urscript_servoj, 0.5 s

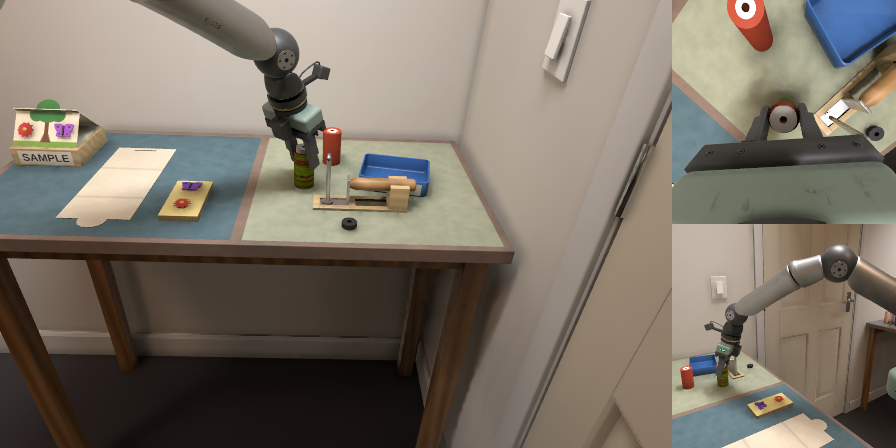R joints 26 55 -23 71 28 40 -17, 596 -451 61, 24 -20 -95, -63 -78 0, 39. Torso joints 517. Base. Camera -255 -507 466, 84 -1 -55, 1 -100 4
servoj([0.4607, 0.9655, -0.3967, 1.2374, 0.4919, 0.7058, -0.2971])
rq_move(164)
set_torso([0.517])
set_base([0.000, 0.000, 0.0000])

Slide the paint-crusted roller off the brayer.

servoj([0.4611, 0.9695, -0.3961, 1.2352, 0.4920, 0.7049, -0.2962])
rq_move(125)
